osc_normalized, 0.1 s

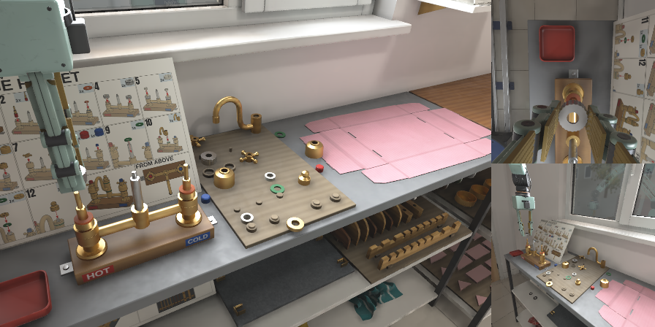R 614 619 984, 0 -1 -100, 99 -13 0, 38. Camera 109 617 1303, 71 -42 -56, -48 -87 5

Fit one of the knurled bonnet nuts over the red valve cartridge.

[0.003, -0.002, -0.006, 0.000, 0.000, 0.000, 0.66]
